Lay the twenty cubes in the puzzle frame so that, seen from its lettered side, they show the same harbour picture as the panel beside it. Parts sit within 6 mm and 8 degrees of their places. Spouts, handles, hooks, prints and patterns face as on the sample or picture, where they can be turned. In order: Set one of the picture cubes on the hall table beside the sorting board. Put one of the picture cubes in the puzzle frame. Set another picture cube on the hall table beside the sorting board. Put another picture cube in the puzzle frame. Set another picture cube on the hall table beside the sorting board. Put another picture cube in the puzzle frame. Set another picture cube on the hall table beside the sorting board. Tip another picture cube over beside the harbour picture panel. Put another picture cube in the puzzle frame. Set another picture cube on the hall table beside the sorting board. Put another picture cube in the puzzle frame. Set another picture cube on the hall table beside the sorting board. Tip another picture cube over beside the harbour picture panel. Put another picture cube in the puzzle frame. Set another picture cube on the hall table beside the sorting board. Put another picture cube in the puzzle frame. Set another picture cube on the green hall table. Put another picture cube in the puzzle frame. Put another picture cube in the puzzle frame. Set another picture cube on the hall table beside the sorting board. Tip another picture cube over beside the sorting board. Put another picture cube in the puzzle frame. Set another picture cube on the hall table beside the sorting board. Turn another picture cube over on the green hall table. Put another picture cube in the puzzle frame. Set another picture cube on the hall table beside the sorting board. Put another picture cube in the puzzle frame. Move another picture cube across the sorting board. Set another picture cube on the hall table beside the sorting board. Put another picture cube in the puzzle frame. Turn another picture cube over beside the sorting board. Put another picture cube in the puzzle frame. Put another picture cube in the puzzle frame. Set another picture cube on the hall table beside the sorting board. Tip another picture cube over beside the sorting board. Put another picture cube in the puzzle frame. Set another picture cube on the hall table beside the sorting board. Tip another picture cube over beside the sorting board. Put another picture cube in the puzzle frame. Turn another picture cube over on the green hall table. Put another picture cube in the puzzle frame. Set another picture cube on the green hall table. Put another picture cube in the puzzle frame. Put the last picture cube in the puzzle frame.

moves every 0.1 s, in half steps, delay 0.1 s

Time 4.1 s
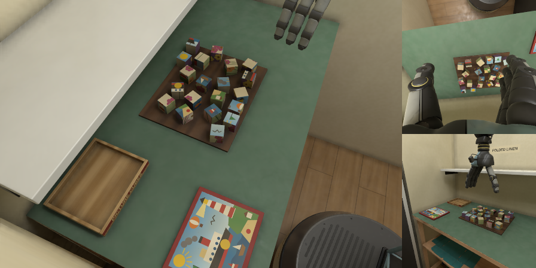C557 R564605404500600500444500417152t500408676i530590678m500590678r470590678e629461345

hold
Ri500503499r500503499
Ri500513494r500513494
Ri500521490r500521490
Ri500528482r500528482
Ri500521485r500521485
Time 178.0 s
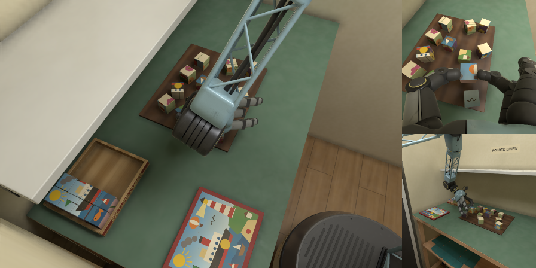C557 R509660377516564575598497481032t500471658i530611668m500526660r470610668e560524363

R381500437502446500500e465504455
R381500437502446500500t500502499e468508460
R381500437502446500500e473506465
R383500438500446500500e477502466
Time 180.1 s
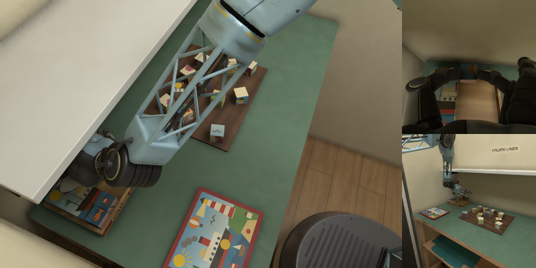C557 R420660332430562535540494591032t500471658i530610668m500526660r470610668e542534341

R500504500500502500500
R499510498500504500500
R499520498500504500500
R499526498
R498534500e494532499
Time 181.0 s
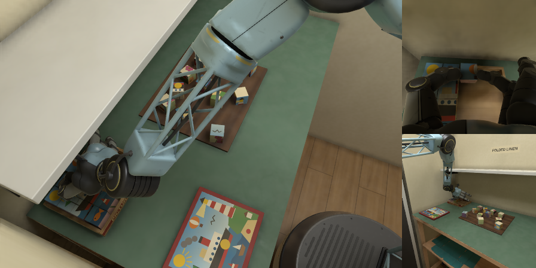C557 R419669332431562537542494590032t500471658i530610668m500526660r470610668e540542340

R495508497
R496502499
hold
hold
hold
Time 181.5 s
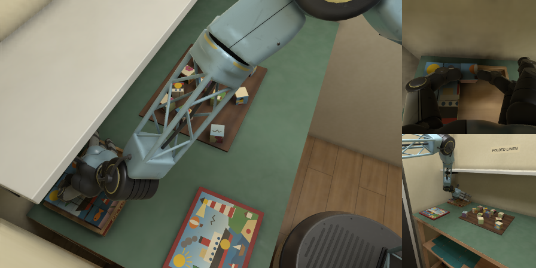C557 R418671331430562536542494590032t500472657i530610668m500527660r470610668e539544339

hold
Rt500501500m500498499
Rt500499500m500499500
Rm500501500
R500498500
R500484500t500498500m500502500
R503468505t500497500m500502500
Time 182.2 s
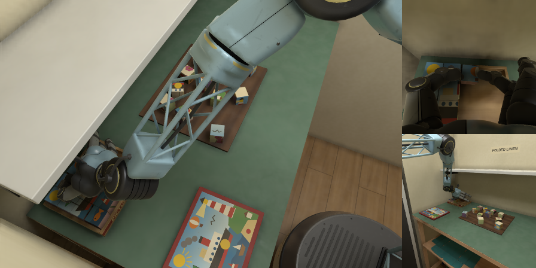C557 R418670331430562536542494590033t500471657i530610668m500528660r470610668e539544339

R523456532500502498500t500497501i500507495m500503500r500507495e523458524
R549460565499504498500i500510492r500510493e540448548
R570474596497504495500t500498501i500512491r500511492e553448566
R580488607495504495500i500509493r500508494e557456571
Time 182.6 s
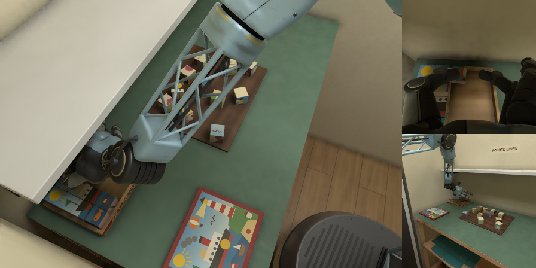C557 R424663339432563537544494590038t500469658i530617663m500530660r470617663e543536343

R583500610495504495500t500499500r500505496e561466574
R583500612495504495500i500502498r500503497e563468572
R585500612497504495500i500501499r500502498e564470568
R584498614497504495500e565472564
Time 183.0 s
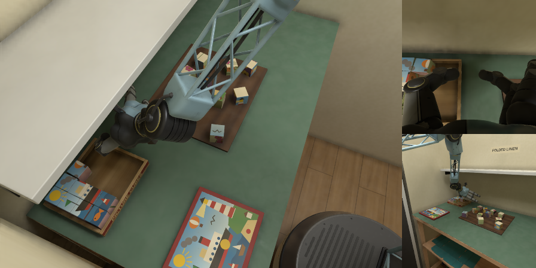C557 R440662361435566537546495589039t500468658i530624658m500531660r470623658e555529358

R585502612495504495500e566476561
R583500612496504493500e570476559
R583498612497504495500
R583498612497504495500
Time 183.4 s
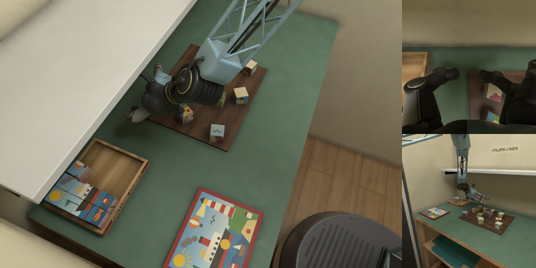C557 R457662384438569537548496588039t500468658i530625657m500531660r470624657e569524371

R583500612495504495500e569482547
R583498612495506495500e570484545
R585500612495506495500e570486543
R585500612497504495500e567488538
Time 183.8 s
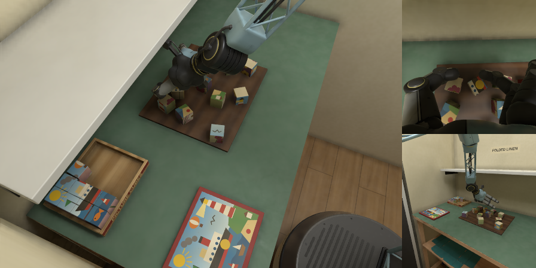C557 R472662403441572537550497586039t500468658i530625657m500531660r470624657e583520381

R583500612497504495500e566490534
R583500610497504495500e563492531
R582502607495504495500e557496528
R573508599497504495500e549504526
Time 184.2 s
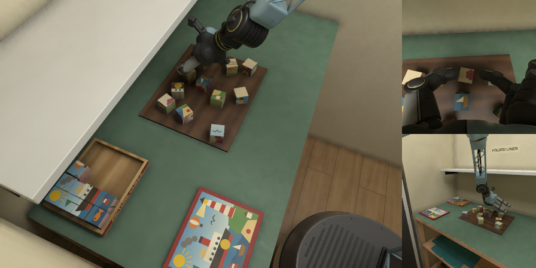C557 R491662429445575537553497585039t500468658i530625657m500531660r470624657e596518388

R552524569
R528534537499502498500
R510528511
hold
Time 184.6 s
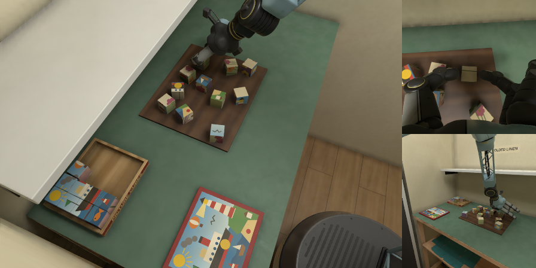C557 R500667441447577536554498584039t500468658i530625657m500531660r470624657e604521394

hold
hold
hold
hold
hold
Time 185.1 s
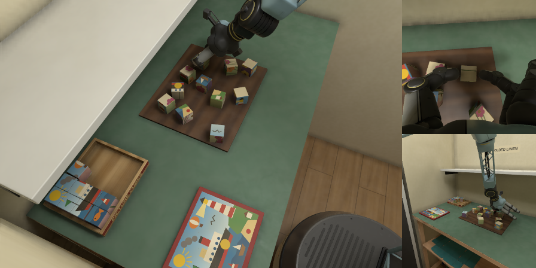C557 R500668441447577536555498584039t500468658i530625657m500531660r470624657e604522394

R498508501
R497518503
R499524504
R500522502t500502500m500498500
R500514500t500505500m500495500
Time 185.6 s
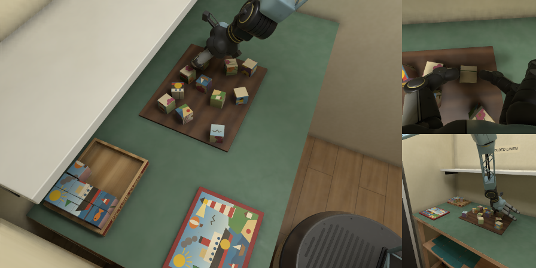C557 R500671442447577536555498584039t500468658i530625657m500531660r470624657e603525395

R500508500
Rt500504500m500495500
Rt500499500m500499499
R500500500t500500499i500495504m500497498r500496504
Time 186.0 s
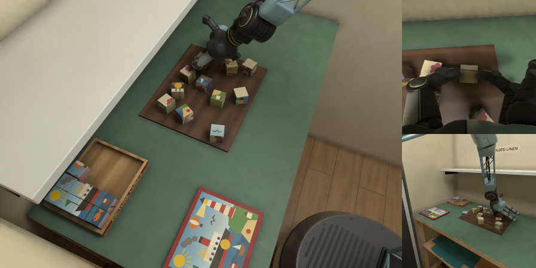C557 R500673441447577536554498584033t500471658i530625657m500527661r470624657e603527396

Ri500493506r500494505
R500498500t500502499i500493506m500497499r500493506
R500496500i500492506r500494505
R500494500i500493505r500494505
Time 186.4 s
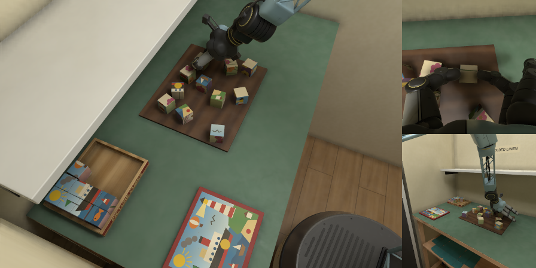C557 R500672442447577536555498584032t500470657i530618662m500526659r470618662e603527395

R500492500
R500480500i500496503r500498502
R501466496r500501499
R503444480r500502498
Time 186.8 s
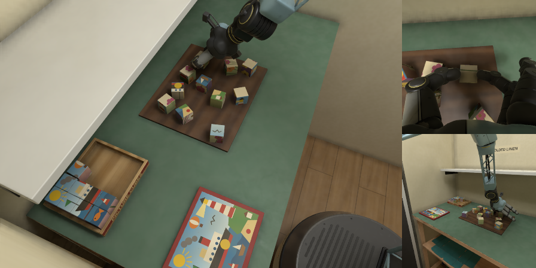C557 R500671442447577536555498584032t500471658i530612667m500526660r470614666e603525395

R504436456
R506450421
R511478390
R513496372500500500500e503476488
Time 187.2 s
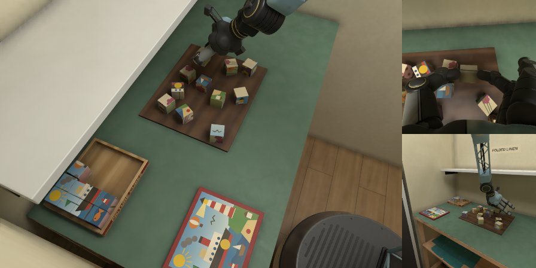C557 R501659431447577537555498584032t500471658i530611668m500526660r470611668e604514390

R514498370
R513500372
R513502372
R512500369e476490480
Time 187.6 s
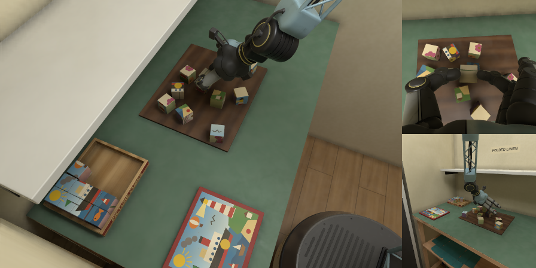C557 R504659405447576537555498584032t500471658i530611668m500526660r470611668e604509387

R515500372e473492482
R513498372e466496478
R513500372e458498476
R514500370e453500473
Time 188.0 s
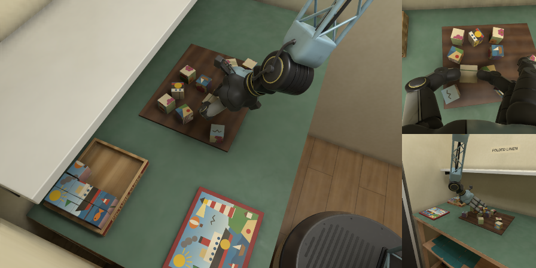C557 R507659379447576537555498584032t500471658i530611668m500526660r470611668e598507383

R515500372e449504472
R513502372e442510468
R512510378e435520469
R510540406e435552487
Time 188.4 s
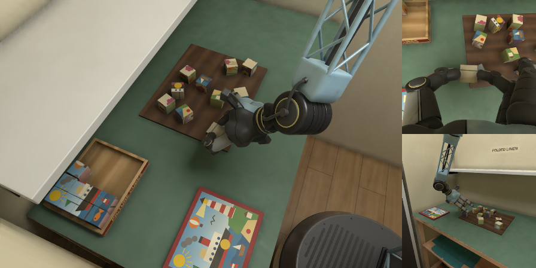C557 R510659353447576537555498584032t500471658i530611668m500526660r470611668e588508377

R505570442e439582504
R503576478e458582515
R501558494e474562513
R502532500
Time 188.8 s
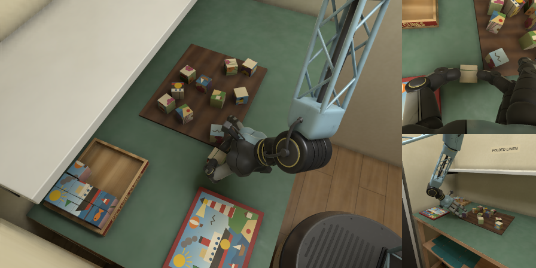C557 R511671343447577537555497584032t500471658i530611668m500526660r470611668e576521376

R500518500
hold
hold
hold
Rt500501500m500499500r500503498
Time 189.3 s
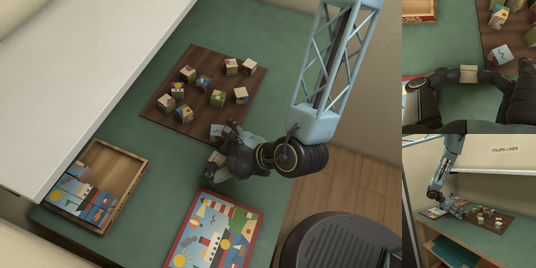C557 R511674343447576537555497584032t500471657i530611668m500526660r470611668e574526377

Rt500500501m500499500r500501500
Rt500499500m500501500
R500500500498502500500
R500488500499504498500t500498500m500502500r500499501
R500476500497510497500t500498500m500502500r500500501
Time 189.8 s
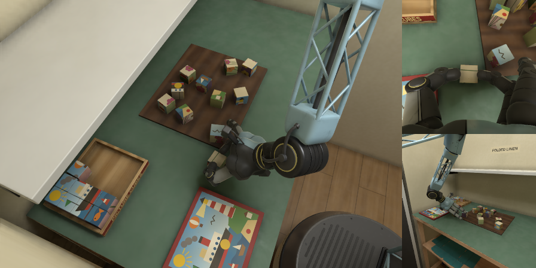C557 R511674343447577537555497584033t500471658i530611668m500527660r470611668e574526377

R499474498494526490500t500495500i500503498m500506500r500502498e493468476
R497484497487544485500t500499500i500508494m500501500r500508494e483474469
R493492496482556481500i500511492r500511492e480484473
R493496496479562483500i500510492e489504493
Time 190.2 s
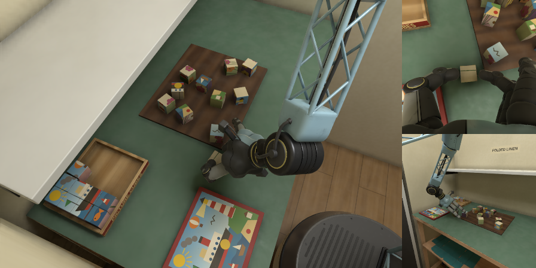C557 R511671343458581541568498573040t500467657i530613666m500531660r470611669e573520373

R497498497475566482500i500507494r500505496e498516508
R496498499473570483500r500505496e505520515
R496496501470572487500i500505496r500505496
R496498499467574490500e521530534
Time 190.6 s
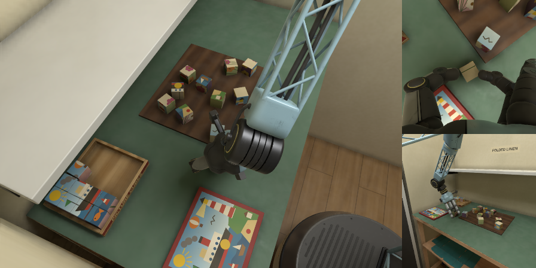C557 R511670342487591539593497537037t500468657i530620661m500529660r470620661e572522374

R497500503466574496500r500503497
R499500504465574500500i500501499e544536551
R501500504468572505500
R501498504470568507500e558528552
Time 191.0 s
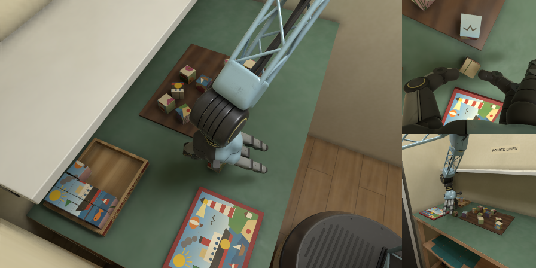C557 R511670341506598519599496486037t500468658i530625656m500529660r470624658e578527381

R501500504475556509500
R501500502482542508500
R502500500488526506500
hold
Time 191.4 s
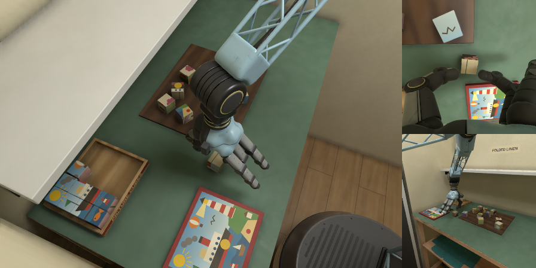C557 R511670341506600502587496452037t500468658i530625657m500529660r470624657e587531389

hold
hold
hold
hold
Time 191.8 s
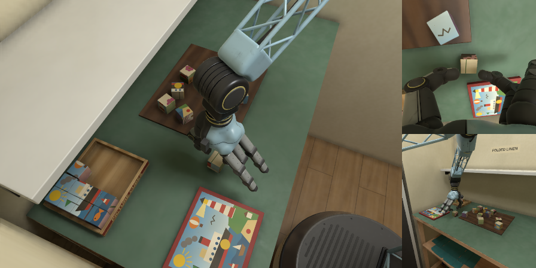C557 R511670341504600497583495445037t500468658i530625657m500529660r470624657e589532390

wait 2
R502510499500498500500
R504520499500494500500e499516506
R502524499e497520505
R500522500t500502500m500499500
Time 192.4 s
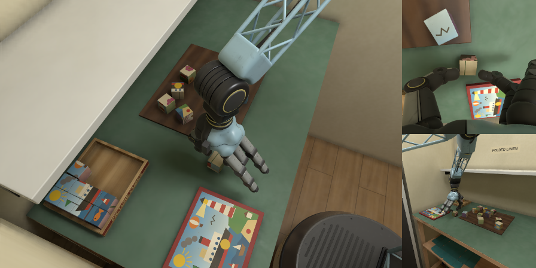C557 R512673341504600497585495447037t500468658i530625657m500529660r470624657e589533391

R500514500t500505500m500496500
R500508500
Rt500499500m500499500
Rt500500499i500497502m500498499r500497502
Ri500494505r500493506
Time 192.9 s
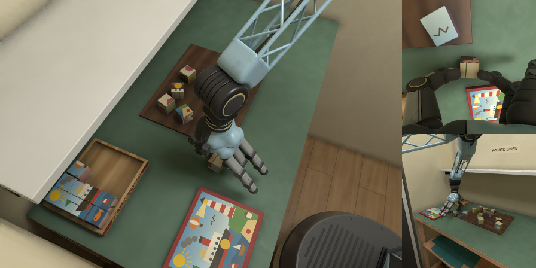C557 R512675341504600498585495447034t500470658i530625657m500528660r470624657e588535391

Rt500501500i500493506r500493506
R500498500i500493506m500498500r500494505
R500496500t500502500i500492506r500493505
R500494500i500495504r500494504
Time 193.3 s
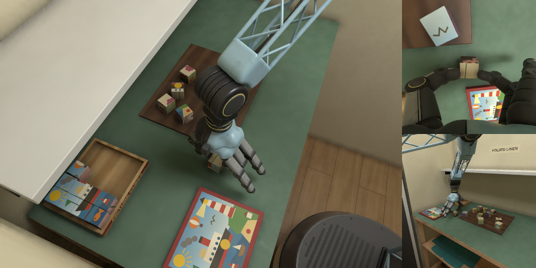C557 R512675341504600498585495447033t500470657i530617663m500527659r470617663e588535391

R502494500500500502500i500497502m500498500r500495504
R505486497495500505500i500497502
R510480494488500507500i500499501
R523484491474502516500t500502500i500498501m500497499e570492535
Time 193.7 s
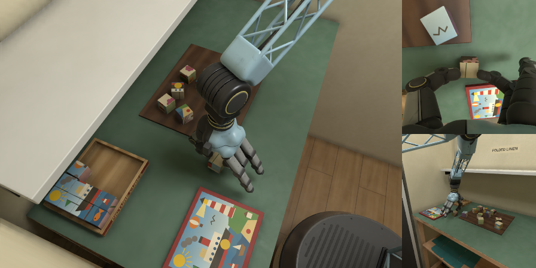C557 R512673341502600495585496447032t500471658i530612667m500526660r470612667e589534391

R533492483459504525500r500500499e596496545
R541498481450506531500i500500499r500501499e617510554
R540500478450506531500t500502499i500500499r500500499e622536557
R532506485459504527500r500499500e614564555
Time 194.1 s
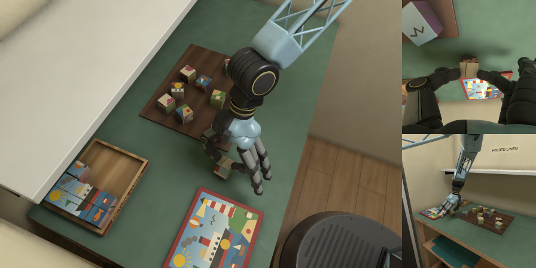C557 R517671337488596473584496446032t500471658i530610668m500526660r470611668e606533399

R523510489471504520500i500500501r500499501
R512512494483502510500
R504510499
R509508512
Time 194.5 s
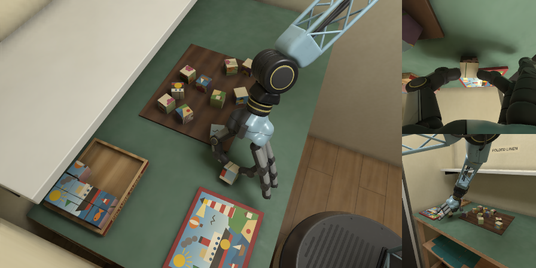C557 R522673334474585455583496445032t500471658i530612667m500526660r470611668e623544407

R518508529i500501499
R524514536
R519518531
R515520522i500499500
